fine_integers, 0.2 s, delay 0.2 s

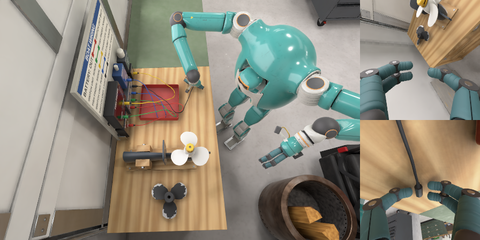R 308 -251 8, -29 -28 -91, 45 -88 13, 27, tips 0 -22 130, 12 22 131, -12 21 131. L 437 345 331, 78 -10 -62, -63 -7 -78, 26, tips 0 23 129, 12 -21 130, -12 -21 131. Base. Camera 766 306 1063, -21 -34 -92, -84 55 -1
30841,-25141,762,28073,6322,-5204,2654,0,-2235,12959,1151,2152,13059,-1152,2107,13051,43658,34523,33102,-17394,17035,-9355,2648,0,2262,12903,1151,-2086,13042,-1151,-2105,13093,0,0,0

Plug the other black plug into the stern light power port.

30843,-25140,-139,28079,6336,-5169,2487,0,-2227,12961,1151,2005,12999,-1152,1907,12951,43653,34521,33120,-17390,17032,-9360,2648,0,2262,12873,1152,-2083,13019,-1152,-2082,13079,2,-1,1
